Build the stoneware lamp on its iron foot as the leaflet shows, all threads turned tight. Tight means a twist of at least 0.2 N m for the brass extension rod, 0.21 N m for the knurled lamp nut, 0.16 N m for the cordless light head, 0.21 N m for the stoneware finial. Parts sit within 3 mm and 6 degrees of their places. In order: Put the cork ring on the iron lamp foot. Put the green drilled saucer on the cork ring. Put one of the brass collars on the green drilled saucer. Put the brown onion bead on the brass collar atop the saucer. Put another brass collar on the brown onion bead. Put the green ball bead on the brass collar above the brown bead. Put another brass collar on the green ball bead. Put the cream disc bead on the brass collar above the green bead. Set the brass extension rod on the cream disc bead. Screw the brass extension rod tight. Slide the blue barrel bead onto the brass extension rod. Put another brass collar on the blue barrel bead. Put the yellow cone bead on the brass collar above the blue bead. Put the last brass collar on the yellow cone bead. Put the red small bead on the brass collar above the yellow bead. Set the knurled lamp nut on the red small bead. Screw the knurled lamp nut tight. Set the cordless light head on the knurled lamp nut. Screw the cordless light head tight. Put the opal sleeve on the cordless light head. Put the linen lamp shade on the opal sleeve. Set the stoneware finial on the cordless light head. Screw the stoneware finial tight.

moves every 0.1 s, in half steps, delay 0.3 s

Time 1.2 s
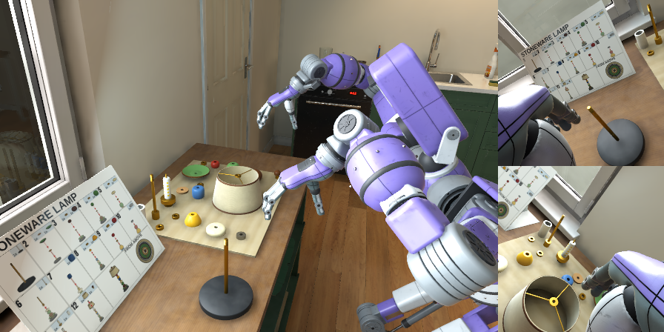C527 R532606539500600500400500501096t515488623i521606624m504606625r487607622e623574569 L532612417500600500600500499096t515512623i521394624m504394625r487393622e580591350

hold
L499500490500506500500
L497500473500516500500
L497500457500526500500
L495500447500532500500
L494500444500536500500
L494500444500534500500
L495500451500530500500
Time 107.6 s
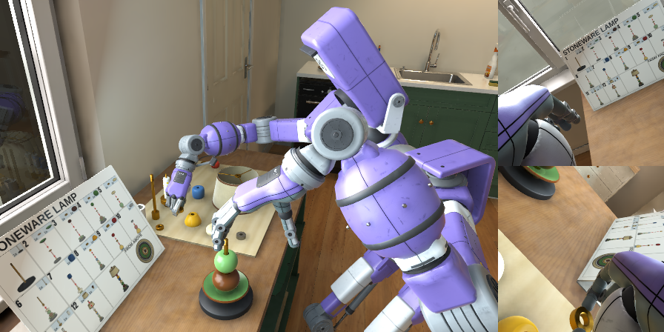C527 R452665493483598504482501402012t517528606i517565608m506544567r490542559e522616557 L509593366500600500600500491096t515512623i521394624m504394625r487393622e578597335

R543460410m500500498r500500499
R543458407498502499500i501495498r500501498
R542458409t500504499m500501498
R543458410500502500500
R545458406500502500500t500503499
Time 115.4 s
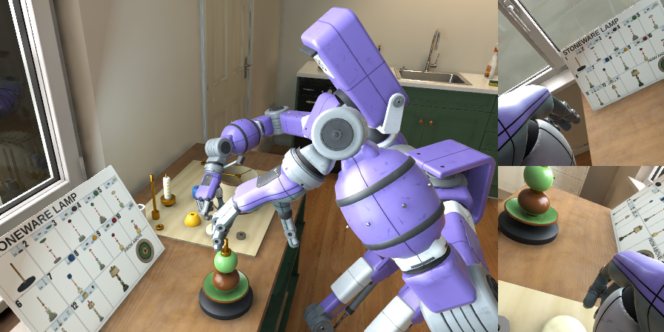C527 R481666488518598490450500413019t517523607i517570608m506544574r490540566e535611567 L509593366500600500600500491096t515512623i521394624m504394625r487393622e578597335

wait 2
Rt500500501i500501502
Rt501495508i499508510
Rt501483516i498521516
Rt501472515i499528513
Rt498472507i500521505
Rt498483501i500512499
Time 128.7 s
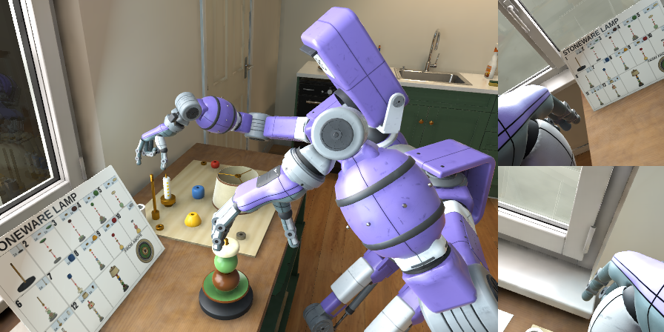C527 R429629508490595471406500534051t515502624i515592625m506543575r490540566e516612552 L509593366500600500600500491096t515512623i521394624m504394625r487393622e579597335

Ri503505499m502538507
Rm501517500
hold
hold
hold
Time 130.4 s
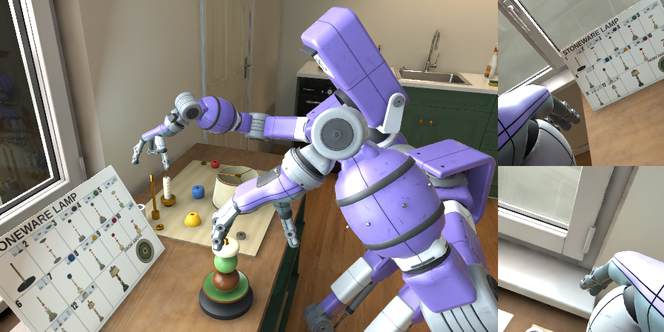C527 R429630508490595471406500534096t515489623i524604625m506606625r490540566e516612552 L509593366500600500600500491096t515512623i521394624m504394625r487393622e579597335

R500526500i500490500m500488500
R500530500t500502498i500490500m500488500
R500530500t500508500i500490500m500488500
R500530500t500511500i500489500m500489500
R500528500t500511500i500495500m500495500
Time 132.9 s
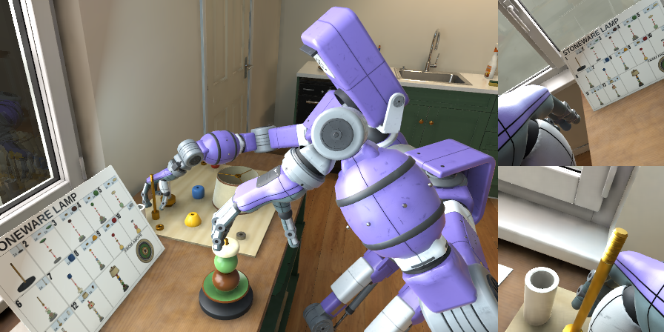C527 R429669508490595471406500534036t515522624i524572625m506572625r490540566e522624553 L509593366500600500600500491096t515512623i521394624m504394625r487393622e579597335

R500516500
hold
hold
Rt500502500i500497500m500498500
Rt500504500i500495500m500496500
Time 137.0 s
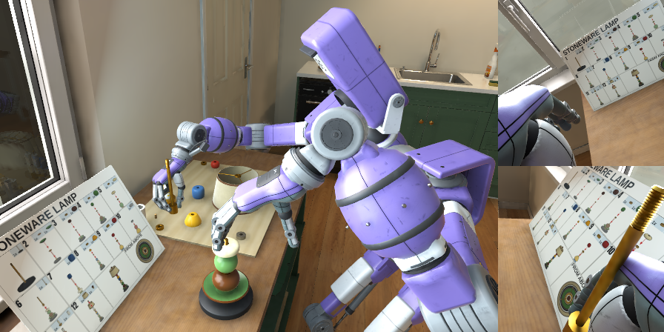C527 R453646471517595475418500443018t515529624i524562626m506562625r490543556e515620548 L509593366500600500600500491096t515512623i521394624m504394625r487393622e578597335

R531482449498462499500
R531482449500462500500e473494458
R531482449500462500500e474492456
R531482449501462498500
R531484449501464498500
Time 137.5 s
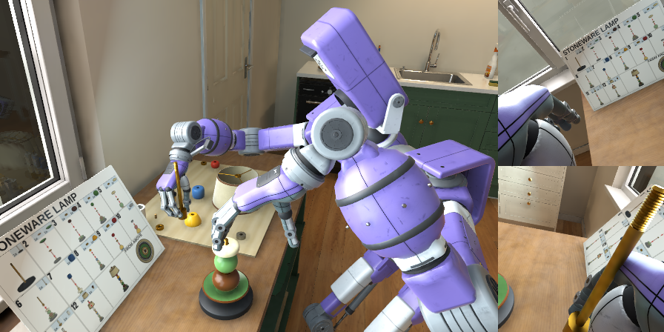C527 R462641457525595482443500418018t515529624i524562626m506562625r490543556e509621538 L509593366500600500600500491096t515512623i521394624m504394625r487393622e578597335

R531482449500464500500
R534480448500462500500
R533482450500464500500
R532482447500462500500
R532482447500462500500
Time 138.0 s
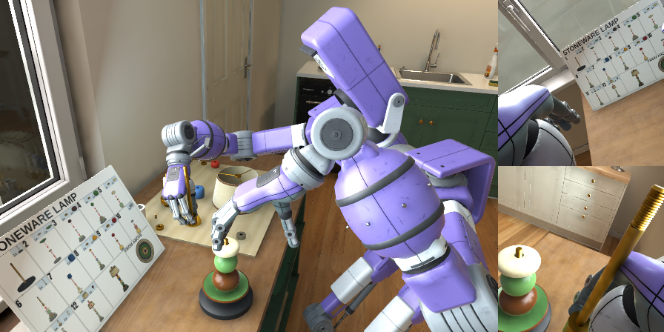C527 R470636443530595493476500403018t515529624i524562626m506562625r490543556e502620524 L509593366500600500600500491096t515512623i521394624m504394625r487393622e578597335

R534482448500462500500
R533482450500464500500
R533482450500464500500
R533482450500464500500
R526486457500470500500
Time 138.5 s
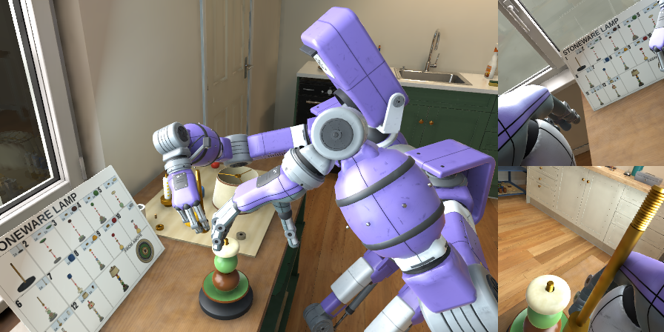C527 R480631430530595504512501401018t515529624i524562626m506562625r490543556e497616506 L509593366500600500600500491096t515512623i521394624m504394625r487393622e578597335

R520488468500476500500
R511494483500486500500
hold
hold
hold
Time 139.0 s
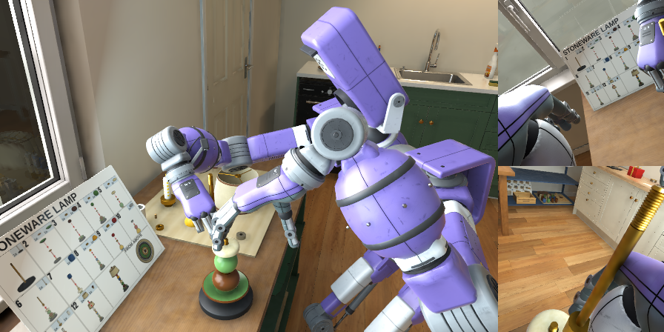C527 R487627418528595513541501409018t515529624i524562626m506562625r490543556e496611489 L509593366500600500600500491096t515512623i521394624m504394625r487393622e578597335

R516500509495500502500
R531500518489500503500e501524544
R530506517490500501500e502524542
R516510509494500499500
R507516504
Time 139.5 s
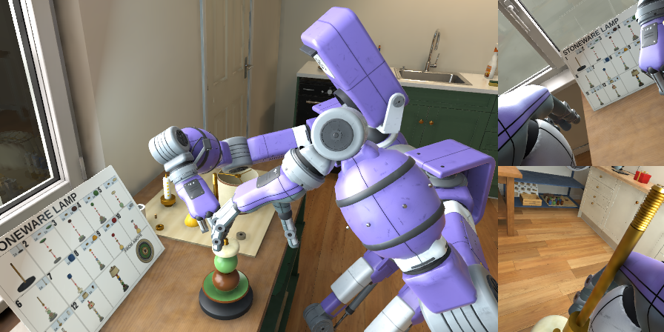C527 R490627418527596511543498410018t515529624i524562626m506562625r490543556e496612490 L509593366500600500600500491096t515512623i521394624m504394625r487393622e579597335

R502516501t504519494
R500516500
R500514500
R500510500
hold
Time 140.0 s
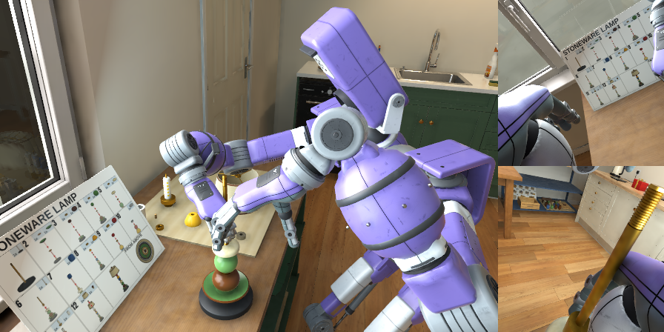C527 R493631420527596507543495410018t516529624i524562626m506562625r490543556e497617496 L509593366500600500600500491096t515512623i521394624m504394625r487393622e578597335

hold
R499502502500548500500
R500502504502594501500
R501500507499612502500
R502502505497610501500
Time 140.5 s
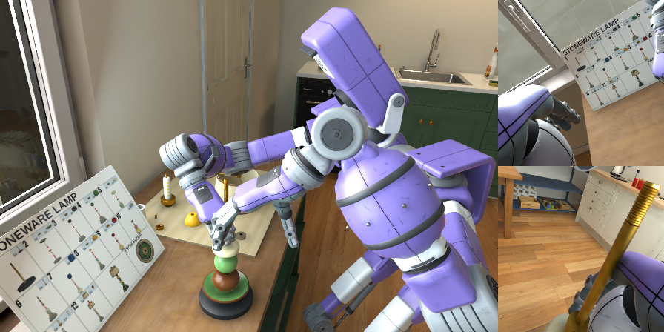C527 R493632420527596507540495408018t516529624i524562626m506562625r490543556e497618496 L509593366500600500600500491096t515512623i521394624m504394625r487393622e578597335

R504502505498612499500
R504502505498612499500
R503502502500610500500
R504502500500610500500
R505500498499594502500t501518494i498488496m500493497e487490424
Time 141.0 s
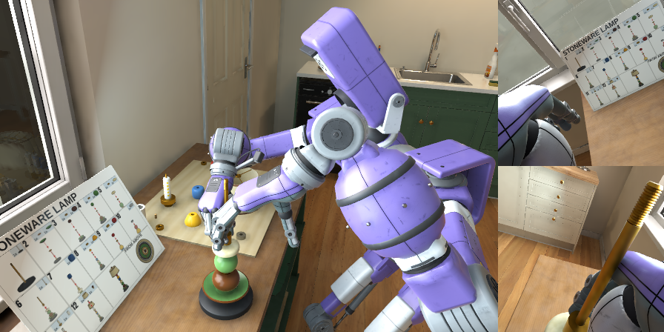C527 R493633421519596481441496420018t516530624i524562626m506562625r490543556e501623516 L509593366500600500600500491096t515512623i521394624m504394625r487393622e578597335

R504500497499576502500e482464437
R504500497500570500500e477428439
R505502496503568499500e472378448
R502502497503572499500e482338437
R501502498502574501500t505517495m500490497e500350429
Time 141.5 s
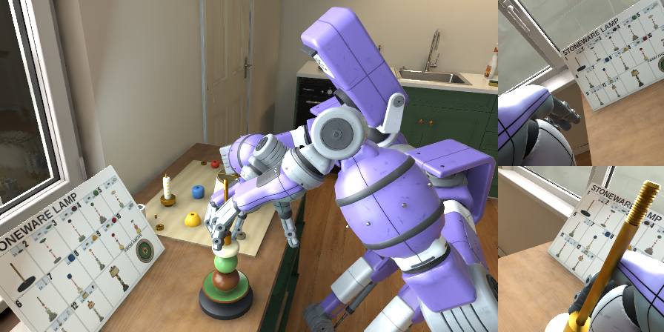C527 R494633420497596472400495494018t514530624i524561626m506563625r490543556e498620502 L509593366500600500600500491096t515512623i521394624m504394625r487393622e578597335

R500500500502556501500e509400448
hold
R497500501500506500500
hold
hold
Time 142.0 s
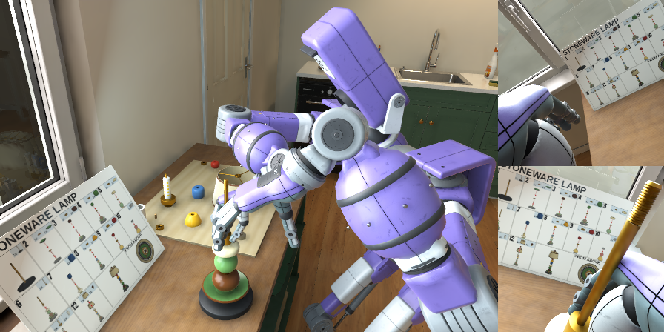C527 R494633420482596479413495549018t514530624i524561626m507563625r490543556e495587487 L509593366500600500600500491096t515512623i521394624m504394625r487393622e578597335

R498500499498498495500t504517495i498490497m499493497e499492511
R498500499496496491500t502508498i499495499m500497499e498488515
R498502499497492494500t500499500i500501500m501500500e498486520 Le500500500
R498500499497480498500t500499500m501501500e499478527
R496502500496444500500t500499500i500502500m500502500e501464567
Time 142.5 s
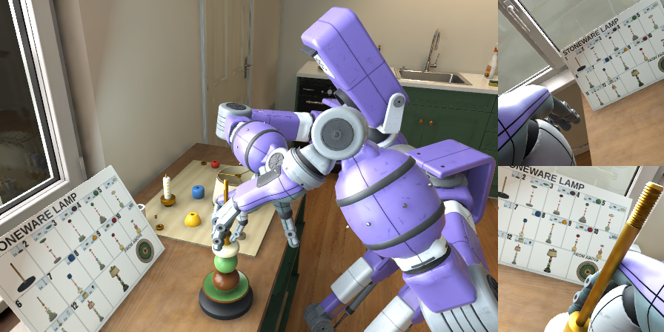C527 R494632421485596478413497549018t515529624i524561626m506562625r490543556e495586487 L509593366500600500600500491096t515512623i521394624m504394625r487393622e578597335

R497504501497408498500t500498500i500502500m500502500
R498500503497392498500t500497500i500504500m500503500
R494498503496390500500t500497500m500503500
R493498501494398499500t500499500i500503500m500503500r500500501e517526597
R496500500495408497500t500501500i500503500r500499505
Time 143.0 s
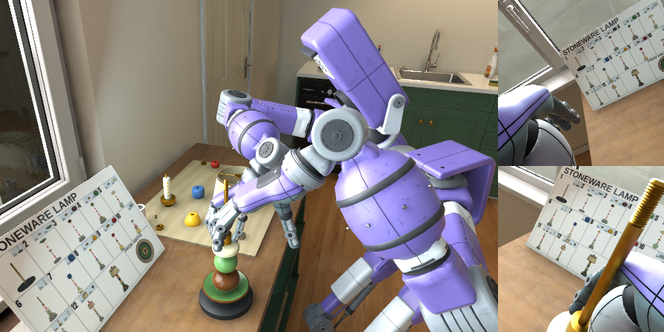C527 R494633420501596472400501499024t515526624i524564626m507566625r490543556e495581502 L509593366500600500600500491096t515512623i521394624m504394625r487393622e578597335

R496500500495414497500t500501500
R495498497495418497500r500499505
R495498497495424497500r500499505
R496500495497422496500r500499505e488524468
R497500494500416496500
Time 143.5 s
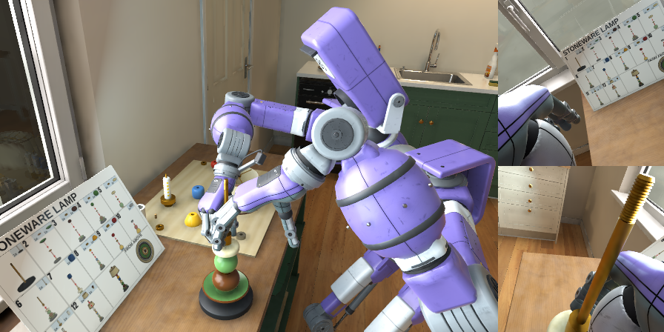C527 R493633421526595481439501421029t515525624i524569626m507569625r490542560e498587525 L509593366500600500600500491096t515512623i521394624m504394625r487393622e578597335

R499500493500408496500
R501500494498400495500m499500500e484522393
R501502494500390496500
R502500492502390497500
R506502494504394497500
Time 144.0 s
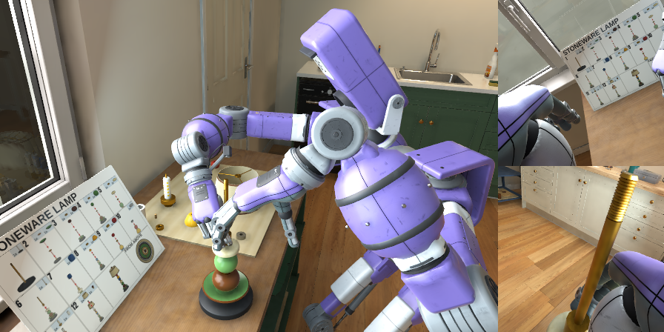C527 R493633420536593506514501401029t515525624i524569626m507569626r490540566e495595513 L509593366500600500600500491096t515512623i521394624m504394625r487393622e578597335

R505500496503436499500
hold
R500500504503496502500
hold
hold
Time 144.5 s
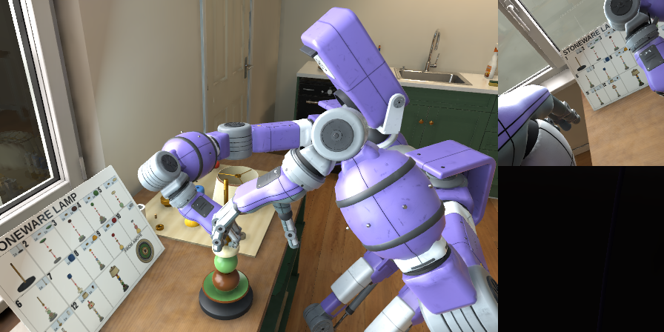C527 R493633419523592531581499442029t515525624i524569626m506569626r490540566e497596479 L509593366500600500600500491096t515512623i521394624m504394625r487393622e578597335

hold
hold
Rt500504501i500494500m500495500
R500500500500502500500
R498500499500504500500t500505500i499493500m500494500
R500500500500506500500t500506500i499493500m500494500e498494508
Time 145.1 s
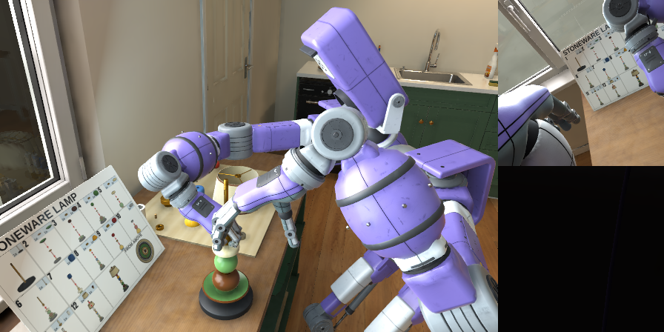C527 R493633420523592532582500442029t515525624i524569626m506569626r490540566e497596478 L509593366500600500600500491096t515512623i521394624m504394625r487393622e578597335

R500500500500510500500t500504499i499497499m500498499
R497500501500520500500t501509497i499495498m500497498r500500499
R495502504500556500500t502515495i499493497m500495497r500500497
R494500506499592502500t502516495i499492497m500494497e483508633
R496500507497610501500t501515496r500500497e493498652
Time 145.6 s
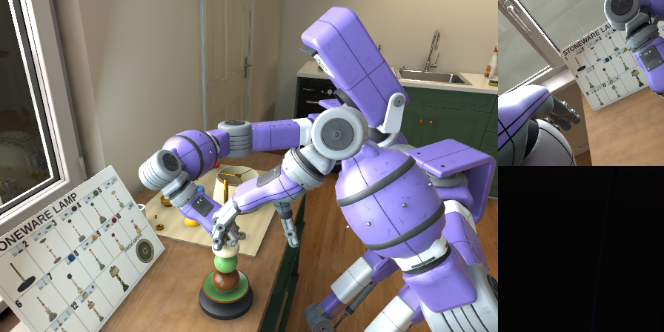C527 R493633420524592531579500438020t515528625i524562627m506564626r490540566e497595480 L509593366500600500600500491096t515512623i521394624m504394625r487393622e579597335

R498500508498610499500t501514496r500500497e509488645
R499500506498600499500m500494498e516478614
R500498504498590499500r500500497e520456587
R500500504498584499500
R500500504498576499500r500501497
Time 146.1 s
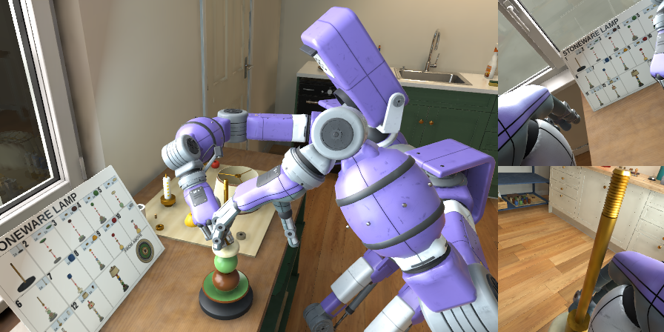C527 R493633420538592505510501401018t515530624i524563625m506564625r490541562e494595511 L509593366500600500600500491096t515512623i521394624m504394625r487393622e579597335

R501498503500570500500
R503500504500568500500e510458508
R503500504500572500500r500501499
R503500502500576500500
R504500500500582500500e487484449
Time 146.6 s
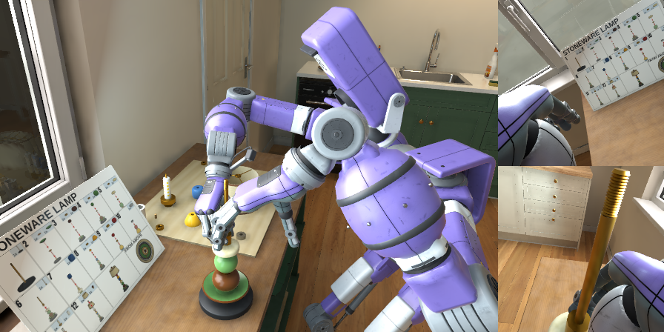C527 R493633421531592477439501421018t515530624i524562625m506563625r490541557e499583526 L509593366500600500600500491096t515512623i521394624m504394625r487393622e579597335

R504500500500594500500
R505500498500606500500e483476383
R504500497500612500500
R504498497502598501500
R504498497502558501500t504515496r500501499
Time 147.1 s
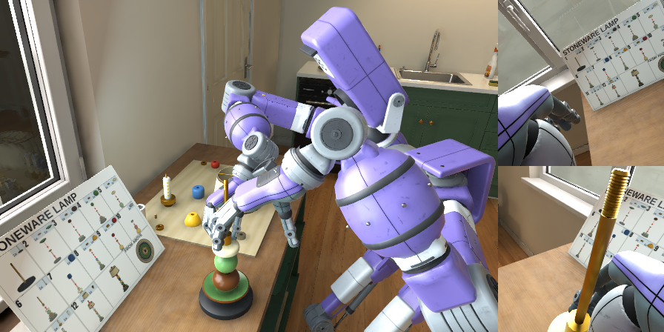C527 R494633421507592462401501485018t515530624i524562625m506564625r490542556e497577516 L509593366500600500600500491096t515512623i521394624m504394625r487393622e578597335

R501500498502520501500e504496468
hold
hold
R498498499500498500500t502510498i499495499m500496499
R497498501500496500500t500502500i500499500m500499500
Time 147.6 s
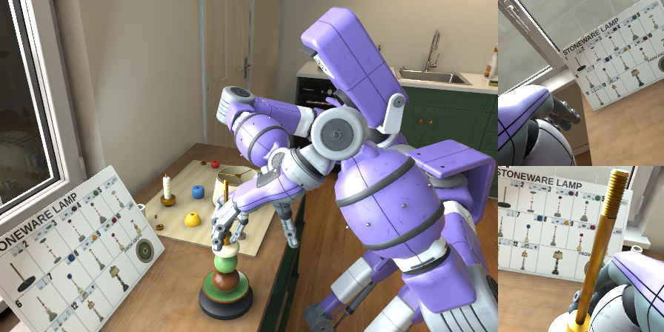C527 R494633421481592466413500549018t514529624i524562625m506563625r490543556e497576491 L509593366500600500600500491096t515512623i521394624m504394625r487393622e578597335

R497500501500492500500t500499500i500501500m500501500
R498500499500480500500t500499500i500502500m500502500
R496500500501446498500t500499500i500502500m500503500
R493502501501408498500t500498500i500503500m500503500e502504620
R494502503500392500500t500497500i500503500m500503500
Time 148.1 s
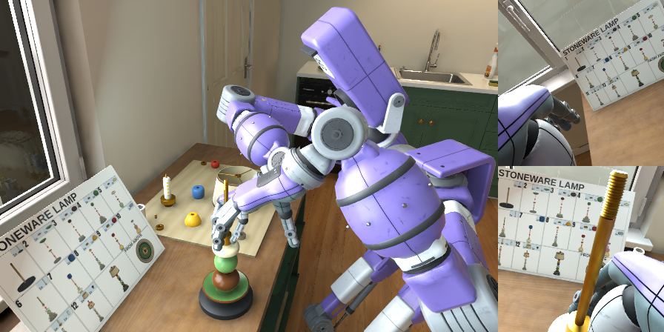C527 R494633421481592465411500546021t514527625i524562626m506564625r490543556e497575493 L509593366500600500600500491096t515512623i521394624m504394625r487393622e578597335

R494500503500388500500m500502500
R496500500500406500500i500503500r500499502e520506580
R497498498498420499500t501500500r500499505
R497498498498428499500r500499505
R495500497498432499500r500499505
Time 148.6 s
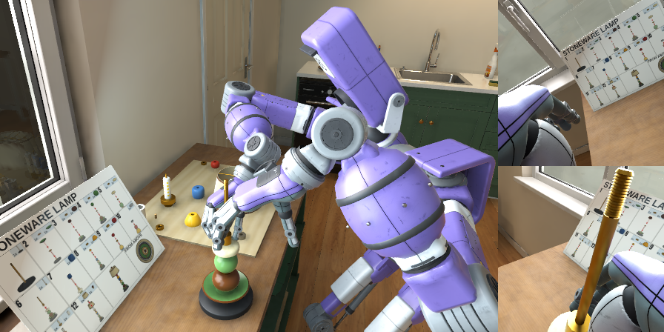C527 R493633421512593464405501469028t514524625i524566626m506568625r490543556e498579520 L509593366500600500600500491096t515512623i521394624m504394625r487393622e579597335

R493500496498434499500i499500500r500499505
R496498495498436499500r500499504e485550482
R498498495498430499500r500499503
R498500495498420499500
R499500493500410500500
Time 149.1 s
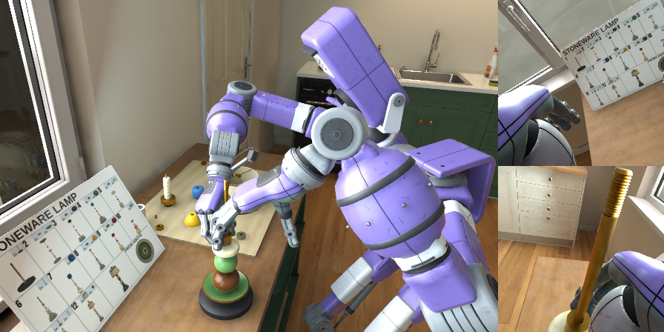C527 R493633421532592480446501416030t515524625i524569626m506569625r490541563e499581525 L509593366500600500600500491096t515512623i521394624m504394625r487393622e579597335

R502502492500400500500
R502500492500392500500e491514364
R504500493502390501500e504496349
R506500494502394501500e518492348
R504500497502432501500e520494406
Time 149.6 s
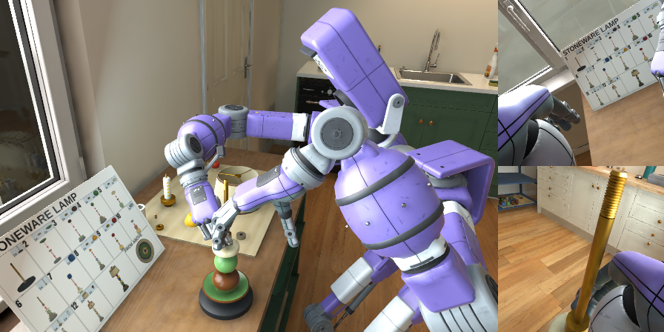C527 R493633420538592509523500403029t515524625i523569626m506569625r490540566e494594507 L509593366500600500600500491096t515512623i521394624m504394625r487393622e578597335

R503500499502472501500
hold
hold
R498500499
hold
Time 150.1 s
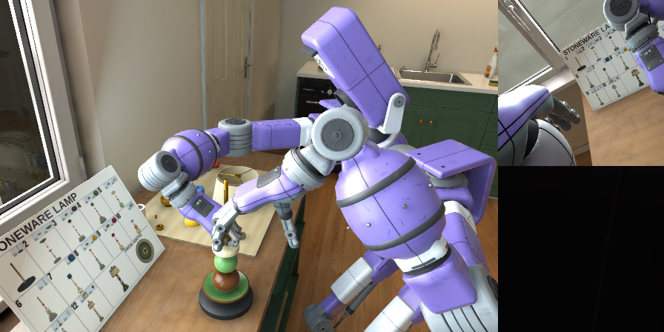C527 R493633420523592531582499442029t515524625i523569626m506569625r490540566e497594478 L509593366500600500600500491096t515512623i521394624m504394625r487393622e578597335

Rt500506500i500495500m500495500
R500500500500502500500
R500500500500504500500t500506500i500494500m500495500
R500500500500504500500t500501500i500499500m500499500
R500500500500506500500t500507498i500497499m500497499
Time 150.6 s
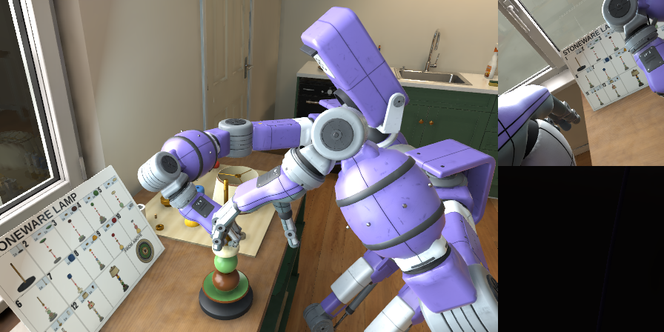C527 R493633420523592532582500443027t515525625i523568626m506567625r490540566e497594478 L509593366500600500600500491096t515512623i521394624m504394625r487393622e579597335

R499500502500512500500t501512496i499495498m500495497r500500497
R496500503500534500500t502516495i499493498m500493497
R496500503499572502500r500500497e481500599
R495500504499600502500i499493498r500500497
R496500507500610500500
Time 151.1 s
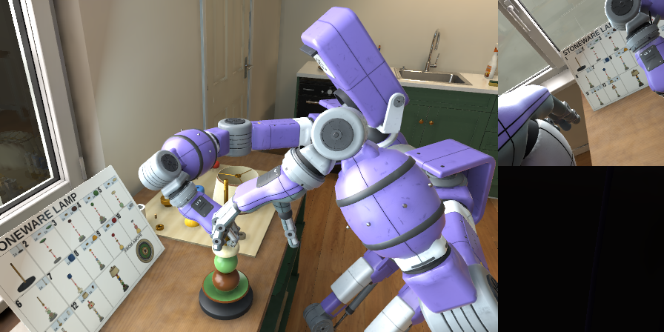C527 R493633420525592531578500438020t515529625i524564625m506565625r490540565e496594480 L509593366500600500600500491096t515512623i521394624m504394625r487393622e579597335

R498498508498608499500r500500497e513476633
R499498506498594499500
R500500504498588499500r500501497e522446576
R500500504497578501500
R501500503499570502500
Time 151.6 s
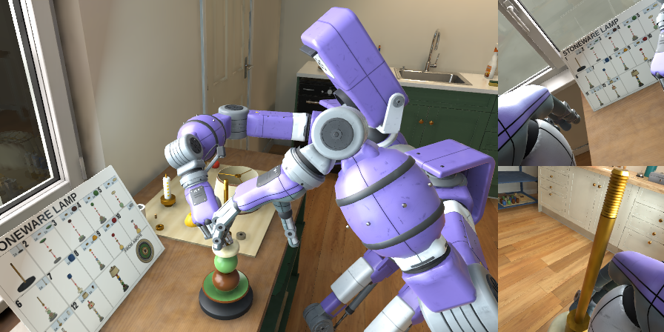C527 R493633420538592503504501400019t515529624i524564625m507564625r490540560e495592513 L509593366500600500600500491096t515512623i521394624m504394625r487393622e579597335

R503500504500566500500r500501498
R503500504501564498500e505484503
R503500502501568498500
R502500501500574500500
R502500501499580502500
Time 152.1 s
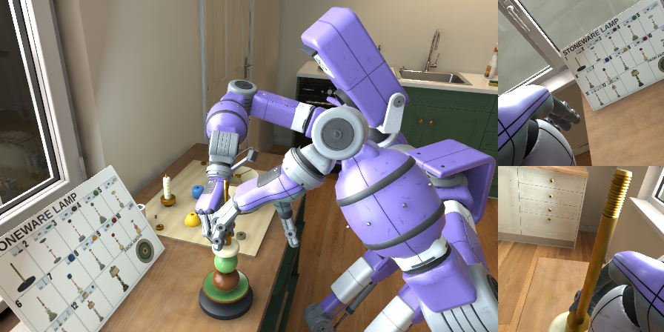C527 R493633421530592476437500422019t515529624i524563625m507564625r490542557e500578526 L509593366500600500600500491096t515512623i521394624m504394625r487393622e578597335

R504500500500594500500e483482415
R505500498500608500500
R504500497500614500500e492482354
R504498497502600501500
R501498498503556502500
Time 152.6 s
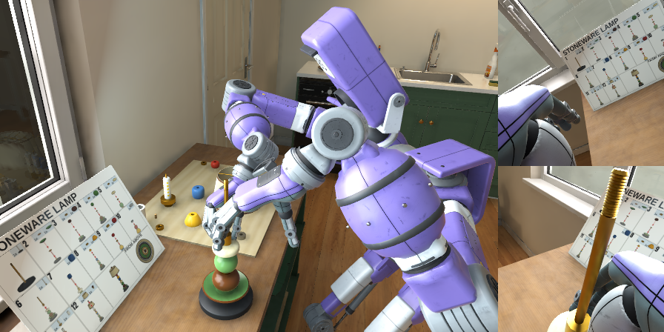C527 R494633421507592462401501484019t515530624i524563625m507564625r490542556e498576516 L509593366500600500600500491096t515512623i521394624m504394625r487393622e578597335

R500500500502518501500
Rt505515496m499492497r499501500
hold
Rt503510498i499496499m500495498
Rt500502500i500499500m500499500r501499500
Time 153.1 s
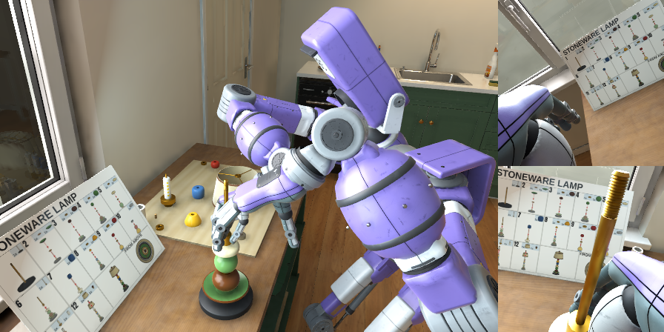C527 R494633421481592465413500549019t513529624i524563625m507564625r490542556e497574491 L509593366500600500600500491096t515512623i521394624m504394625r487393622e578597335

R497500501501496498500t499500500i500501500m501501500
R498500499500490500500t499499500i500502500m500502500
R497500501500474500500t500499499i500502500m500503500
R495500502501438498500t500498499i500503500m500503500e497500583
R494502503501406498500i500503500m500503500
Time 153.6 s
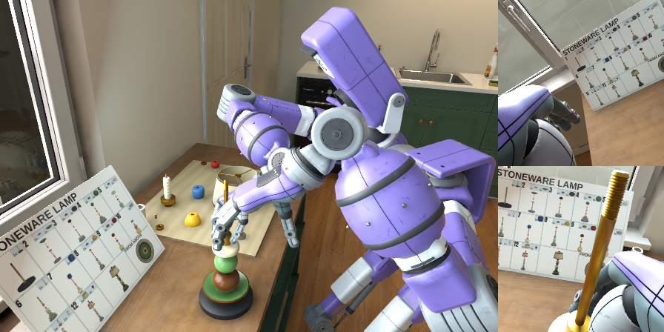C527 R494633421481592466412500548022t514527625i524563625m506564625r490542556e497574492 L509593366500600500600500491096t515512623i521394624m504394625r487393622e578597335

R494500503500392500500t500498500e512516635
R495500502500394500500t500499500i500502500r500499503
R497498498498410499500t501500500r500499505e519504572
R495498497498424499500r500498506
R495498497498430499500r500499506
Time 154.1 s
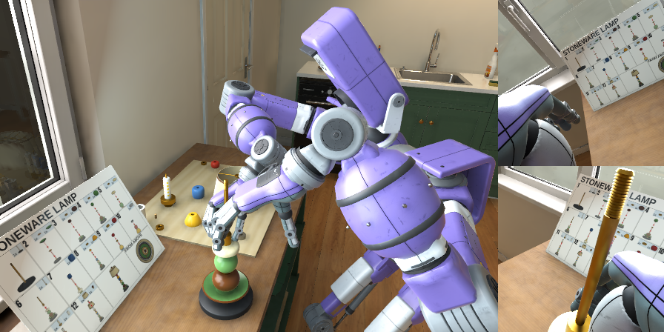C527 R493634421506592462401501486028t514525624i523567625m507569625r490542556e497576515 L509593366500600500600500491096t515512623i521394624m504394625r487393622e578597335

R495500497498434499500r500500505
R495498497498436499500
R496498495498438499500e484552487
R497500496498432499500
R498500495498422499500
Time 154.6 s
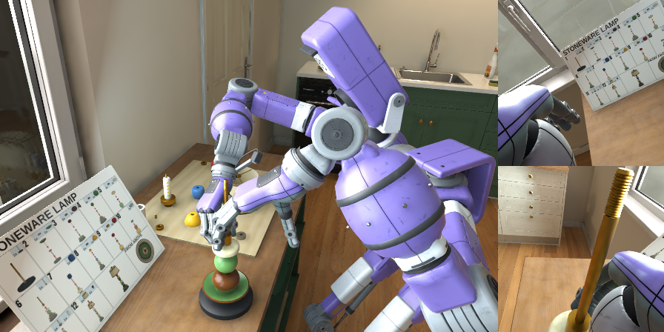C527 R493634421530592477437501422029t514525624i524568625m507569625r490540564e500578526 L509593366500600500600500491096t515512623i521394624m504394625r487393622e579597335

R499500493500412500500r500500501
R502502492500402500500
R502500492500392500500e491516369
R504500493500386500500e502498348
R506500494499390502500e517492349
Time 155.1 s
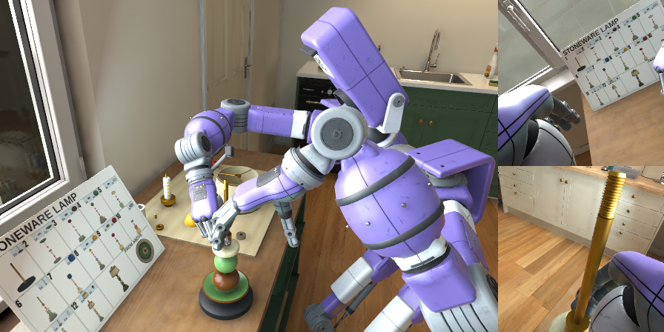C527 R493633420539592501501501400029t514525624i524568625m507569625r490541566e495592514 L509593366500600500600500491096t515512623i521394624m504394625r487393622e578597335

R505500496502424501500
R501498498503472502500
hold
hold
hold
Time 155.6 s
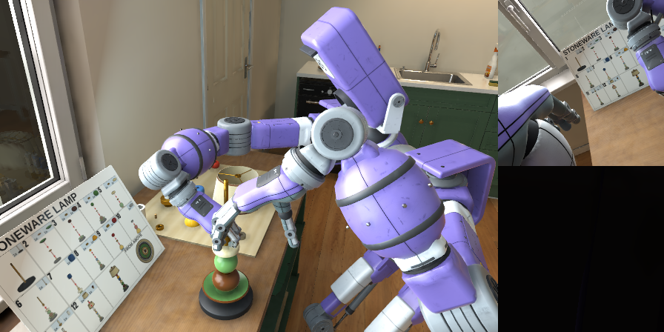C527 R493633420524592530580499440029t514525624i524569625m507569625r490541566e497594479 L509593366500600500600500491096t515512623i521394624m504394625r487393622e578597335

hold
Rt501503501i500496500m500495500
Ri500495500
R500500500500502500500t500504500i500495500m500495500
R500500500500506500500t500505500i500495500m500499500
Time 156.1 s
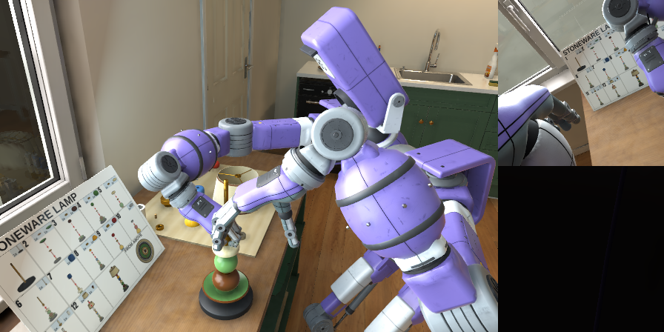C527 R493633420523592532582500442029t514525624i524569625m507569625r490541566e497593478 L509593366500600500600500491096t515512623i521394624m504394625r487393622e578597335

R499500502500510500500t500501500i500499500m500499500
R499502502500520500500t501506499i500497499m500497499r500500499
R496502503500556500500t501511497i499495498m499494498r500500497
R494502506500592500500t502515496i499493498m499492497e485502634
R495500509499608502500m500494498r500500497e493492647
